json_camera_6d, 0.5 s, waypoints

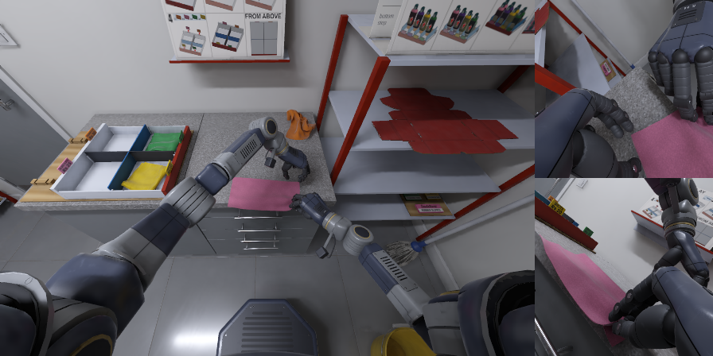R 98 102 718, -45 5 89, -49 -85 -20, 0, tips 14 42 125, 25 51 126, 4 51 126, -10 43 56, -22 42 51. L 101 -3 743, 0 61 79, -100 -6 5, 31, tips 14 -23 125, 24 -70 126, 7 -70 125, -10 -40 66, -21 -39 59. Base. Head 0 52. Camera 636, 0 -61 -79
{"right": {"position": [0.098, 0.102, 0.718], "rotation": [-0.743, 0.528, -0.412, -0.492, -0.847, -0.201], "gripper": 0.000, "thumb": [0.014, 0.042, 0.125], "index": [0.025, 0.051, 0.126], "middle": [0.004, 0.051, 0.126], "ring": [-0.010, 0.043, 0.056], "little": [-0.022, 0.042, 0.051]}, "left": {"position": [0.101, -0.003, 0.743], "rotation": [-0.074, 0.788, -0.611, -0.997, -0.055, 0.049], "gripper": 0.031, "thumb": [0.014, -0.023, 0.125], "index": [0.024, -0.070, 0.126], "middle": [0.007, -0.070, 0.125], "ring": [-0.010, -0.040, 0.066], "little": [-0.021, -0.039, 0.059]}, "base": [0.000, 0.000, 0.000], "head": [0.000, 0.908]}

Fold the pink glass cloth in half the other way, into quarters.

{"right": {"position": [0.101, 0.104, 0.717], "rotation": [-0.742, 0.529, -0.412, -0.492, -0.847, -0.200], "gripper": 0.006, "thumb": [0.015, 0.037, 0.125], "index": [0.024, 0.056, 0.126], "middle": [0.006, 0.055, 0.125], "ring": [-0.010, 0.041, 0.065], "little": [-0.021, 0.039, 0.059]}, "left": {"position": [0.097, 0.006, 0.741], "rotation": [-0.073, 0.788, -0.611, -0.997, -0.055, 0.049], "gripper": 0.031, "thumb": [0.015, -0.024, 0.125], "index": [0.024, -0.070, 0.126], "middle": [0.007, -0.070, 0.125], "ring": [-0.010, -0.040, 0.066], "little": [-0.021, -0.039, 0.059]}, "base": [0.000, 0.000, 0.000], "head": [-0.001, 0.907]}
